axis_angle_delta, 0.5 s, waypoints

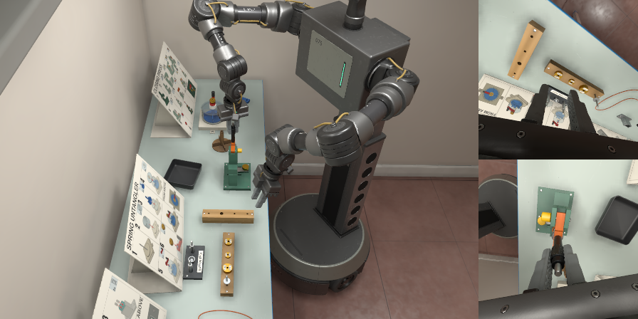R 431 -157 252, 0 -1 -100, 98 -19 0, 18. L 526 168 214, 34 -7 -94, 20 98 0, 30. Base. Camera 1102 979 1404, -37 -60 -71, -85 52 1

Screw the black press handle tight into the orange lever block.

right position: 0.2 0.1 -0.1; rotation: 0.00 -0.01 -1.00 61.5; gripper: 1.2
left position: 0.1 0.0 0.0; rotation: -0.30 0.95 0.12 0.1
base: 0.0 0.0 0.0
